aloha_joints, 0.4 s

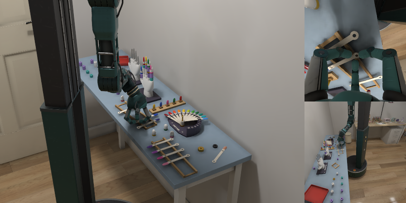R joints -91 -5 78 -38 -88 -65, 144 229 790, 1 1 -100, -96 29 0, 20, tips 0 -18 137, 16 9 136, -16 9 137. Torso joints 837. Base. Camera 444 -1397 1870, -12 85 -50, 99 13 -1
[-1.593, -0.086, 1.370, -0.663, -1.540, -1.135, 0.13, 0.000, -0.018, 0.137, 0.016, 0.009, 0.136, -0.016, 0.009, 0.137, 0.837, 0.000, 0.000, 0.000]

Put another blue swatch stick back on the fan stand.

[-1.585, -0.077, 1.362, -0.661, -1.541, -1.149, 0.10, 0.000, -0.014, 0.137, 0.013, 0.008, 0.137, -0.012, 0.007, 0.137, 0.837, 0.000, 0.000, 0.000]
